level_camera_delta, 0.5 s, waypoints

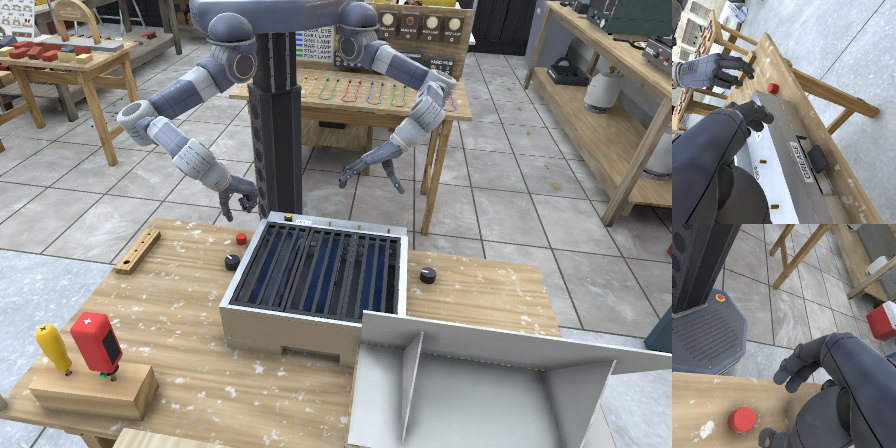R -233 657 899, -1 100 0, 60 1 80, 42, tips 15 18 125, 24 75 126, 7 75 125, -10 41 66, -21 39 60. L 117 601 939, -5 94 -34, 99 0 -15, 96, tips 15 31 112, 21 -124 112, 4 -125 114, -12 -125 109, -29 -120 89. Base. Camera 761, 2 61 79, 100 -4 0

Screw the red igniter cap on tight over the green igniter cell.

R498524501501470499501t500500500i500500500m500500500r500500500l500500500 L500500500t499500500m500500500r500499500l500500500 B500500500
